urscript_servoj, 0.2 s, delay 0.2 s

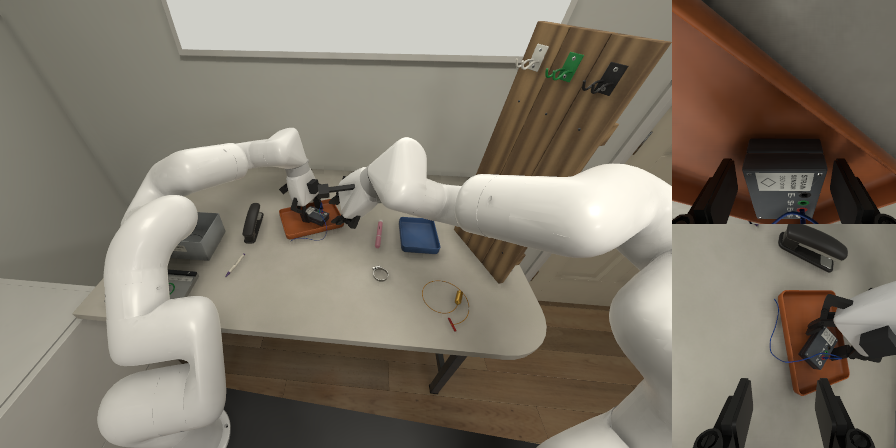R joints 26 11 12 106 28 33 -96, 544 92 1039, 25 56 -79, 85 26 45, 50. L joints -19 48 40 69 -13 75 84, 686 206 901, -11 -26 -96, 93 -38 0, 72. Camera -20 13 1512, 73 11 -68, 15 -99 0
servoj([0.4558, 0.1871, 0.2154, 1.8468, 0.4926, 0.5728, -1.6754]) # right
rq_move(111) # right
servoj([-0.3263, 0.8309, 0.7049, 1.2085, -0.2294, 1.3034, 1.4620]) # left
rq_move(48) # left

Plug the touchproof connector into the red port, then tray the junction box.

servoj([-0.3564, 0.7611, 0.7094, 1.1332, -0.1897, 1.4401, 1.4275]) # left
